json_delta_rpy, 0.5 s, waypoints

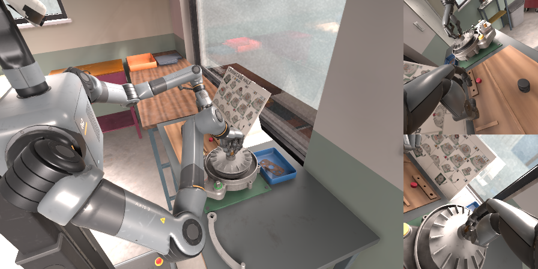R 560 25 144, 0 -1 -100, 96 29 0, 12, tips 14 33 123, 25 60 125, 6 63 125, -14 43 57. L 578 378 104, 0 0 -100, -14 99 0, 17, tips 17 -23 107, 26 -70 109, 6 -44 75, -13 -41 67. Base. Camera 262 -575 702, 24 78 -58, 93 -35 -8

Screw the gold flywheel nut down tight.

{"right": {"position": {"x": -0.8, "y": -0.6, "z": 1.8}, "rotation": {"roll": -0.2, "pitch": 0.3, "yaw": -0.5}, "grip": 0.01, "thumb": {"thumb_x": 9.9, "thumb_y": 22.0, "thumb_z": -8.7}, "index": {"index_x": -0.9, "index_y": -11.6, "index_z": -4.2}, "middle": {"middle_x": 0.0, "middle_y": -13.7, "middle_z": -6.4}, "ring": {"ring_x": 0.1, "ring_y": 0.0, "ring_z": -0.1}}, "left": {"position": {"x": -0.6, "y": -0.4, "z": 0.6}, "thumb": {"thumb_x": 0.1, "thumb_y": 0.3, "thumb_z": 0.1}, "index": {"index_x": -0.2, "index_y": -0.2, "index_z": 0.1}, "middle": {"middle_x": 0.0, "middle_y": -0.1, "middle_z": -0.2}, "ring": {"ring_x": 0.0, "ring_y": 0.0, "ring_z": -0.7}}}
